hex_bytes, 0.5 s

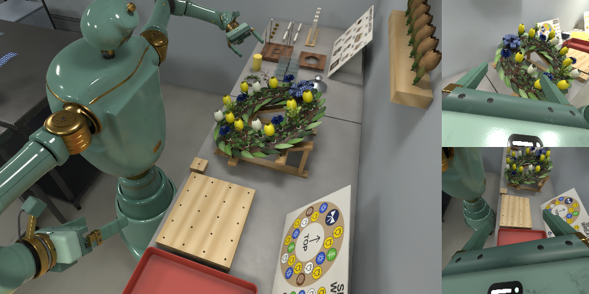R -256 558 291, 40 57 72, 90 -39 -20, 110. L 127 702 1233, 55 23 -80, -83 27 -49, 110. Base. Camera 971, -1 75 67, 100 1 0

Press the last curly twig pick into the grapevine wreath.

done
